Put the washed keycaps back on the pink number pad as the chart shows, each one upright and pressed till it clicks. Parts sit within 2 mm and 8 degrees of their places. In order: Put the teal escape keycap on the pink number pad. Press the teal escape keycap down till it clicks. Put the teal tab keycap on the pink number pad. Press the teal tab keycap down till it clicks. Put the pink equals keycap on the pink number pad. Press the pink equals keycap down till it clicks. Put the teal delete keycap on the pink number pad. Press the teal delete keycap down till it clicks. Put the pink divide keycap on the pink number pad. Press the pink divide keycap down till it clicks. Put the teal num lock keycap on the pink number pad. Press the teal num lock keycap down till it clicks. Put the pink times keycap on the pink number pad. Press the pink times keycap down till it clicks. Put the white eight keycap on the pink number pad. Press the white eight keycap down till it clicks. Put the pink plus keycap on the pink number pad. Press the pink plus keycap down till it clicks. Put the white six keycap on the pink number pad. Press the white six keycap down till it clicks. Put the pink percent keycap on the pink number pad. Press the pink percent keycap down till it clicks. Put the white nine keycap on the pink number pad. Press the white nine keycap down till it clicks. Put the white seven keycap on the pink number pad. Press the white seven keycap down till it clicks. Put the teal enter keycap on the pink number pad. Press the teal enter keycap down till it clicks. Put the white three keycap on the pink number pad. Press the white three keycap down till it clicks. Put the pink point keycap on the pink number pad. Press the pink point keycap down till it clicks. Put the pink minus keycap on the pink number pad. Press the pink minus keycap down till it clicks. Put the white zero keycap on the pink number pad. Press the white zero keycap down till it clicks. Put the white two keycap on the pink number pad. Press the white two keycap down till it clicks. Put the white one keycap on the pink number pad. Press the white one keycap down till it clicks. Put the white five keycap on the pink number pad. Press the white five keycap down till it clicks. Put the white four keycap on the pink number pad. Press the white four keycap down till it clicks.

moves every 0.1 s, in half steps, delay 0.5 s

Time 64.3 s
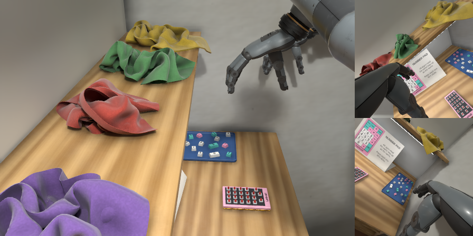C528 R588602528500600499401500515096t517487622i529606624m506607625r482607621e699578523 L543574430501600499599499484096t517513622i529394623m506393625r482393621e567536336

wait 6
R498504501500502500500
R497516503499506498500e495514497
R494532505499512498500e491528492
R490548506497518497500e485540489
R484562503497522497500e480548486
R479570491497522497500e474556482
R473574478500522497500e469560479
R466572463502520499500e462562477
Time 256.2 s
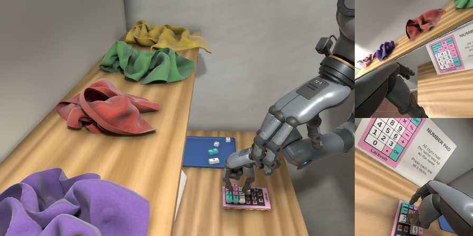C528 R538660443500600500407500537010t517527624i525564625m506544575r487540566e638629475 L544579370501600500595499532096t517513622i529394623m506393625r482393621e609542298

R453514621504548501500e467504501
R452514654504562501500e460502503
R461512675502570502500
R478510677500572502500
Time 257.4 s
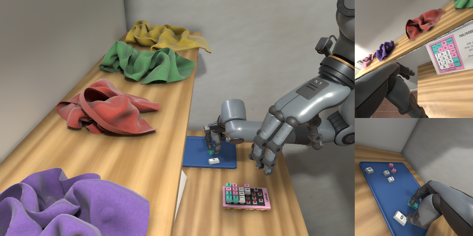C528 R527665508501600500477500597010t517528624i525564625m506544575r487540566e622630474 L544579370501600500595499532096t517513622i529394623m506393625r482393621e609542298

hold
R497510503
R493520506
R495526505500498500500
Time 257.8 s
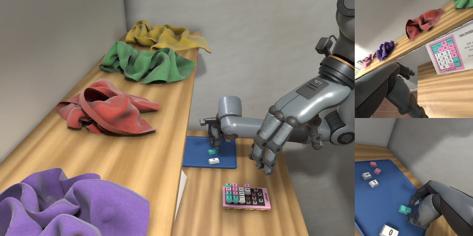C528 R528666512500600500485500599010t517528624i525564625m506544575r487540566e621630475 L544579369501600500595499532096t517513622i529394623m506393625r482393621e609542298

R498526502
R502516500
hold
hold
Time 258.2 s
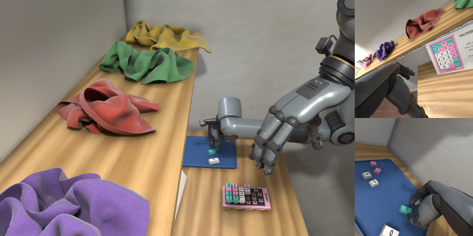C528 R527668513500600500484500599010t517528624i525564625m506544575r487540566e621630475 L544579370501600500595499532096t517513622i529394623m506393625r482393621e609542298

R500500500
Rt500503500i500497500
Rt500505500i499495500
Ri499494500
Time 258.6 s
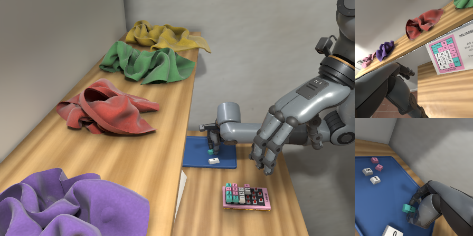C528 R528671513500600500484500599010t517528624i525564625m506544575r487540566e621630474 L544579370501600500595499532096t517513622i529394623m506393625r482393621e609542298

Rt500505500i499494500
Rt500501500i500498500
Rt501502499i500498499m500500499r500500499
Rm500500498
Rr500500498
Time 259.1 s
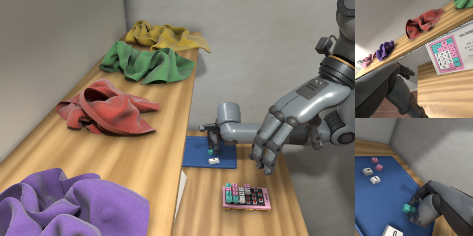C528 R528671513500600500484500599004t517532624i525560625m506544575r487540566e621630474 L544579370501600500595499532096t517513622i529394623m506393625r482393621e609542298

hold
hold
R500498500
R500488500
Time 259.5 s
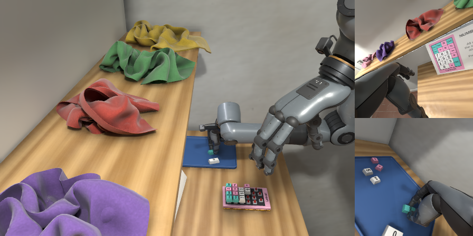C528 R528671513500600500484500599003t517532624i525559625m506544574r487540566e621630474 L544579370501600500595499532096t517513622i529394623m506393625r482393621e609542298

R500476500
R500480498500494500500
R501488496500484500500
R505490493500468500500
R506488489500454500500
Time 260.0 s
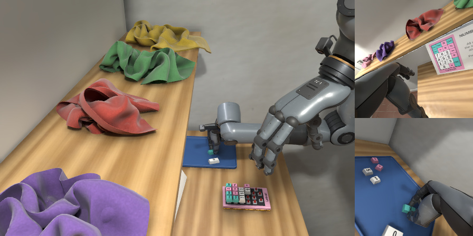C528 R528670513500600500484500599003t517532623i525559625m506544573r487540564e621630474 L544579370501600500595499532096t517513622i529394623m506393625r482393621e609542298

R508488482500442500500
R511486475500432500500
R514486470500426500500
R515488468498424498500
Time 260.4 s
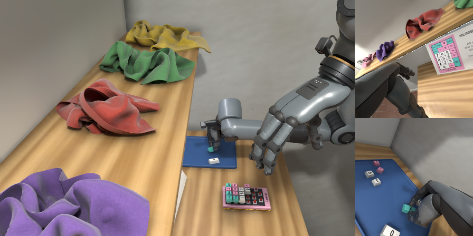C528 R528667512500600500475500597003t517532623i525559625m506544573r487540564e624629476 L544580369501600500595499532096t517513622i529394623m506393625r482393621e609542298

R517490466498424498500e554464560
R518492461498424500500e549456565
R518494459498424500500
R519492457498424500500
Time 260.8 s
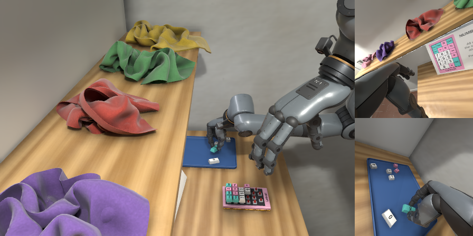C528 R529664508500600501435499576003t517532623i525559625m506544573r487540564e637626484 L544579370501600500595499532096t517513622i529394623m506393625r482393621e609542298

R521492454498426500500
R522494450498426498500
R521496448498424498500
R524496443498424500500
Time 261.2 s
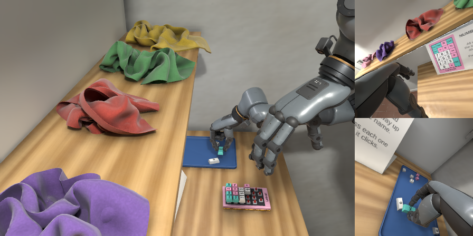C528 R534662499501600501403500522003t517532623i525559625m506544573r487540564e647618497 L544579370501600500595499532096t517513622i529394623m506393625r482393621e609542298

R527496437498426500500
R532496430498424498500
R537498416500424498500t499502500m500500499
R538500405500430498500e454484516
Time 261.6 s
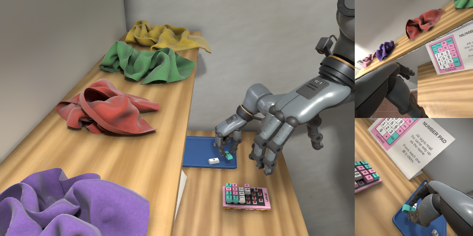C528 R538661489501600501403501474003t517532623i525559625m506544573r487540564e648604511 L544579370501600500595499532096t517513622i529394623m506393625r482393621e609542298

R539504407498446498500
R535506418498462498500
R526506443500478498500
R515506466500490500500
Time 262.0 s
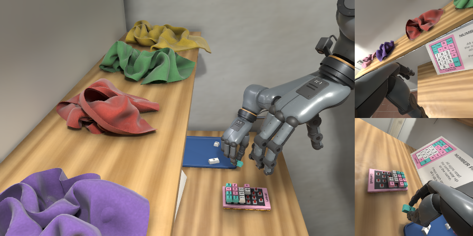C528 R544661475500600501432500426003t517532623i525559625m506544573r487540564e640593521 L544579370501600500595499532096t517513622i529394623m506393625r482393621e609542298

R507504484
hold
hold
hold
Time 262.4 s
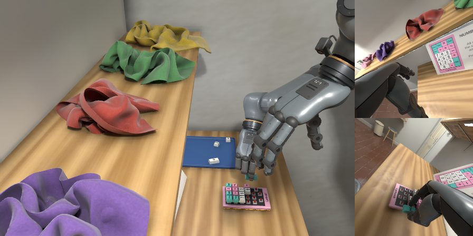C528 R553662456500600501464501407003t516532624i525559625m506544572r487540564e634593521 L544580369501600500595499532096t517513622i529394623m506393625r482393621e609542298

R500506500500508500500t502502499
R500514500500516500500
R500516500
R500514500500504500500
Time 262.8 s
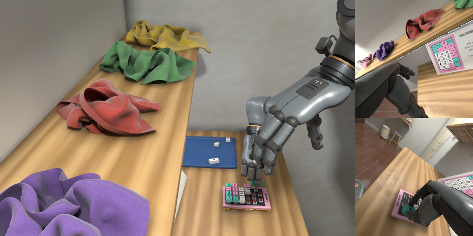C528 R554662454500600500465500406003t516532624i525559625m506544572r487540564e634594521 L544579370501600500595499532096t517513622i529394623m506393625r482393621e609542298

R500508500
hold
hold
R500500500
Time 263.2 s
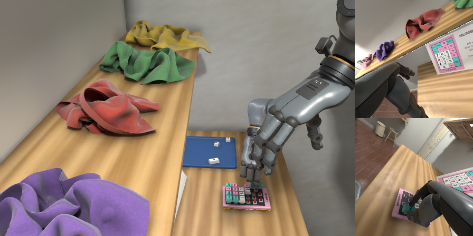C528 R554665454500600500459500409003t517532623i525559625m506544572r487540564e636596519 L544579370501600500595499532096t517513622i529394623m506393625r482393621e609542298

Rt500501500
Ri500499500
Rt500499500i500501500
Rt500499500i500502500
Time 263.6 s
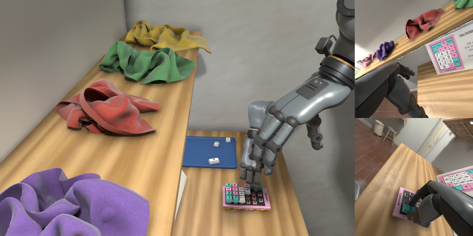C528 R554666454500600500458500409003t517532623i525559625m506544572r487540564e636596519 L544580370501600500595499532096t517513622i529394623m506393625r482393621e609542298

Rt500498500i500502500
Rt500497500i500503500
Ri500504500m500500501r500500501
Rm500500502
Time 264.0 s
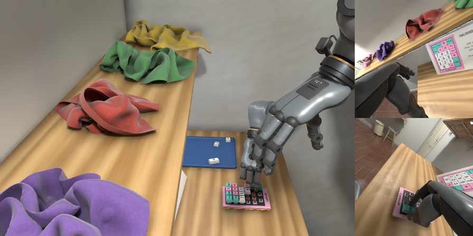C528 R553666454500600500458500409004t517531623i525560625m506544572r487540564e636596519 L544579370501600500595499532096t517513622i529394623m506393625r482393621e609542298

Rm500500502r500500502
Rm500500502
hold
hold
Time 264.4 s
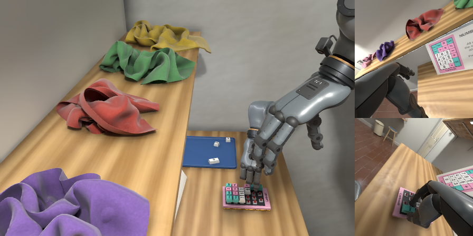C528 R553666454500600500458500409008t517529623i525563625m506544572r487540564e636596519 L544579370501600500595499532096t517513622i529394623m506393625r482393621e609542298

R500496500498500500500
R500486500490500502500
R500478498480500502500
R500482490472500504500
R496492482468500505500
R497504486478500503500
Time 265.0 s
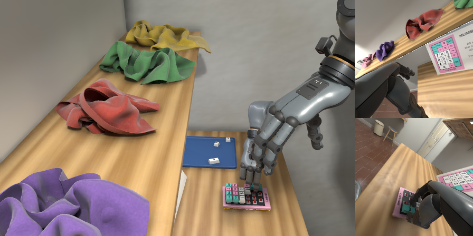C528 R553665454500600500458500409010t517528623i525565625m506544575r487540566e636596519 L544579370501600500595499532096t517513622i529394623m506393625r482393621e609542298

R499514494 L500500500
R500526500
R500532500
R502530500
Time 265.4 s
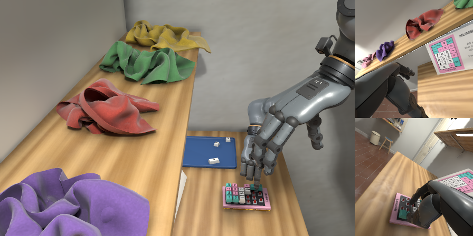C528 R553662451497598479458480411010t517528623i525565625m506544575r487540566e639596519 L544579370501600500595499532096t517513622i529394623m506393625r482393621e609542298

hold
Rt499496502
R497528497t499495502 L491504498
R499528496t498494503
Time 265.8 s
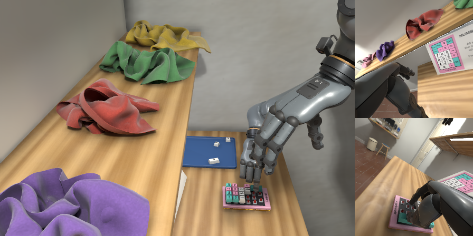C528 R553664451496598478458479412008t518530623i525565625m506544575r487540566e639598518 L545579370500600500595500532096t517513622i529394623m506393625r482393621e609542298

R501524496498500500500t498493503
R499504496
R497484497502500500500t498493502
R497474497522500497500t499493501 L494500501
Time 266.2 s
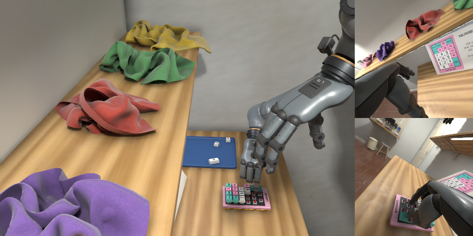C528 R553664451497598479458479411007t518531622i525565625m506544575r487540566e639598518 L545579370500600500595500532096t517513622i529394623m506393625r482393621e609542298

R501472494541500493500
R503482493532502495500t501502499
R500494500512502499500t501504499 L502500500
hold
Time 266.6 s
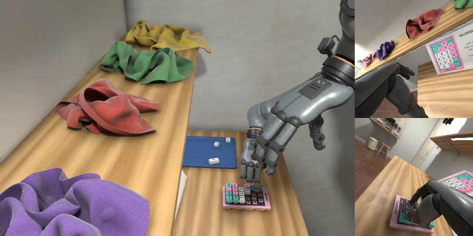C528 R552662450498598482459483411012t516526625i525565625m506544575r487540566e639597518 L544580369501600500595499532096t517513622i529394623m506393625r482393621e609542298

R498500502 L498500502
hold
R491498506500504502500
R466492522501516506500e508518490 L502500498
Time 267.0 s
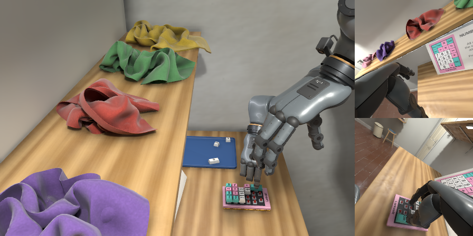C528 R553659450501600500458500409012t516526624i525565625m506544575r487540566e633594521 L544579369501600500595499532096t517513622i529394623m506393625r482393621e609542298

R436484551502532510500e516534478
R415478586503548512500e522544469
R406476623501562512500e528552459
R416480658501576512500e530560448
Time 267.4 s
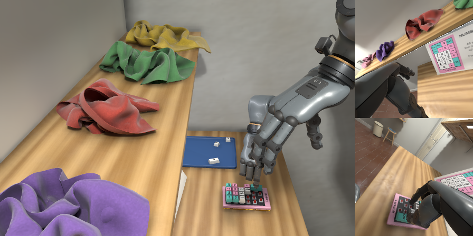C528 R551659452500600500456500410011t517527624i525565625m506544575r487540566e633594521 L544579370501600500595499532096t517513622i529394623m506393625r482393621e609542298

R443490687500588508500e534564439
R480504699497592503500e534562431
R521522696494592499500e531556428
R553540677493586495500e529546428
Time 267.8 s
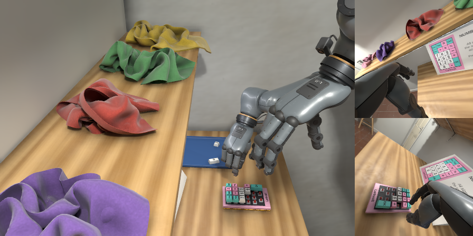C528 R535655468493600502430497429011t517527624i525565625m506544575r487540566e637603514 L544579370501600500595499532096t517513622i529394623m506393625r482393621e609542298

R573550646492574492500e523538436
R575548606494560491500e517528447
R557538565496542493500e512518461
R531520530499520496500e505510478
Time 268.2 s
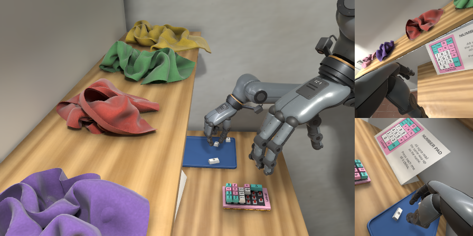C528 R529655509493600504401493487010t517527624i525565625m506544575r487540566e644615501 L544579370501600500595499532096t517513622i529394623m506393625r482393621e609542298

R510506510502506498500
hold
hold
hold
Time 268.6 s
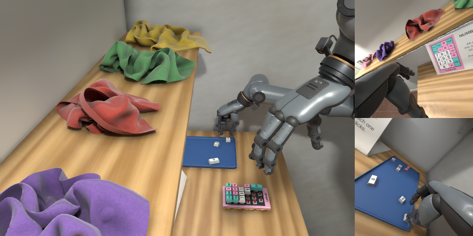C528 R543665533499600499405499531010t517527624i525565625m506544575r487540566e648621490 L544579370501600500595499532096t517513622i529394623m506393625r482393621e609542298

R491502498500498500500
R485504497
R487514499500498500500
R494522499
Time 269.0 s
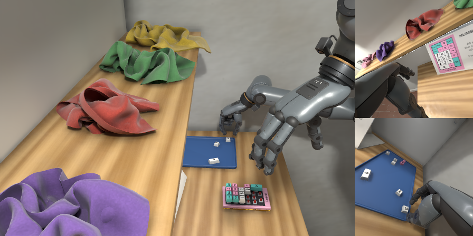C528 R545666535500600500406500534010t517527624i525565625m506544575r487540566e648622489 L544579370501600500595499532096t517513622i529394623m506393625r482393621e609542298

R500524498
R502518498
R502510500
R500504500
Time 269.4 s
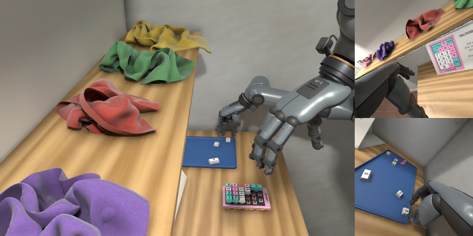C528 R542667534500600500406500533010t517527624i525565625m506544575r487540566e646622489 L544579370501600500595499532096t517513622i529394623m506393625r482393621e609542298

hold
hold
Rt500504500i499496500
Rt500506500i499494500
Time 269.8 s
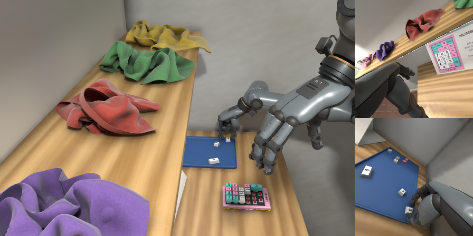C528 R542671534500600500405500533010t517527624i525565625m506544575r487540566e645623489 L544579370501600500595499532096t517513622i529394623m506393625r482393621e609542298

Rt500506500i499493500
Rt500506500i499493500
Rt501502499i500496499
Rt501503499m500500499r500500499
Rm500500498
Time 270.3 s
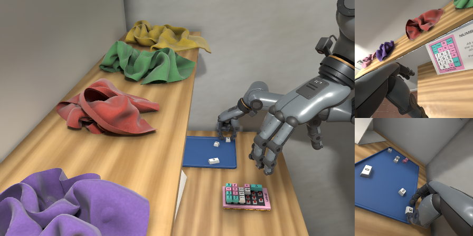C528 R542671534500600500405500533007t517529624i525563625m506544575r487540566e645623488 L544579370501600500595499532096t517513622i529394623m506393625r482393621e609542298

Rr500500498
Rm500500498
hold
R500498500
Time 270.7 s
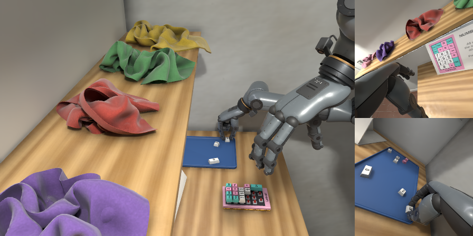C528 R542671534500600500405500533003t516532624i525559626m506544575r487540566e645623489 L544579370501600500595499532096t517513622i529394623m506393625r482393621e609542298

R500486500
R500476500
R500476492500494500500
R503480479500484500500
R505480450500470500500
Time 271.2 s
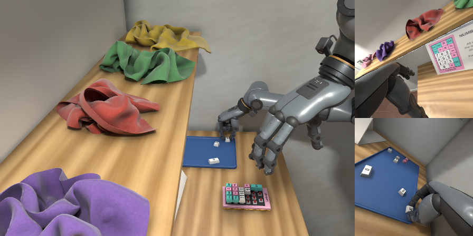C528 R542671534500600500405500533003t517532624i525559626m506544572r487540564e645623489 L544579370501600500595499532096t517513622i529394623m506393625r482393621e609542298

R507476423500456500500
R509478393500444500500
R512482370500434500500
R514488360500428498500
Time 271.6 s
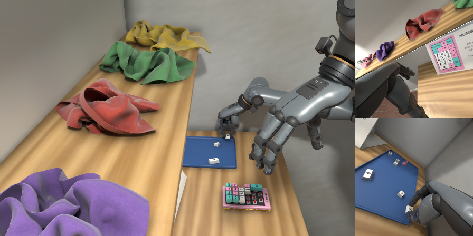C528 R543666532500600500404500527003t517532624i525559626m506544572r487540564e647622490 L544579370501600500595499532096t517513622i529394623m506393625r482393621e609542298

R512492358501428496500
R511494356504428491500
R511496356508428488500e462492531
R511500356512428489500e446500526
